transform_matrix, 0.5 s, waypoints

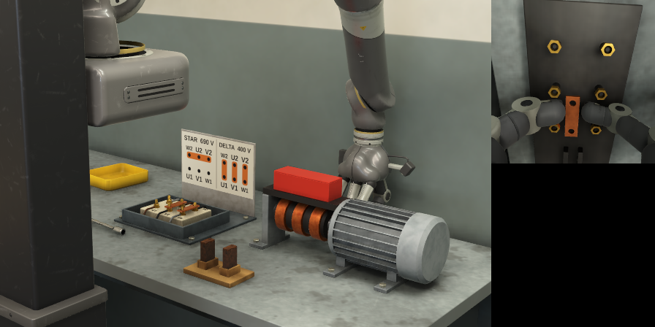R 685 -75 15, 0 0 -100, -100 0 0, 16, tips 0 -20 158, 30 125 157, 0 19 160, -30 122 159. Base. Camera -714 -910 573, 74 62 -26, 64 -77 1
matrix: 0.003 -1.000 0.004 0.685 -1.000 -0.003 0.002 -0.075 -0.002 -0.004 -1.000 0.015; gripper: 0.016; thumb: 0.000 -0.020 0.158; index: 0.030 0.125 0.157; middle: 0.000 0.019 0.160; ring: -0.030 0.122 0.159
base: 0.000 0.000 0.000

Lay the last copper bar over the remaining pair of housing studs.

gripper: 0.004; thumb: 0.000 -0.014 0.158; index: 0.030 0.125 0.156; middle: 0.000 0.011 0.160; ring: -0.030 0.126 0.156
